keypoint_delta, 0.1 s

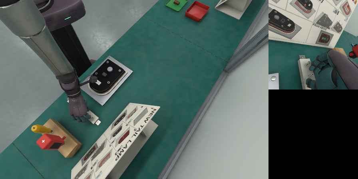R -241 716 168, 1 100 -5, 22 -5 -97, 20, tips 15 29 125, 21 64 125, 4 65 126, -12 65 122, -28 67 109. Base. Camera 753, 0 92 39, 100 0 0

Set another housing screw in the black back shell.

R500500500501499495498500505t500505500i500496501m500494500r500495500l500495500 B500500500
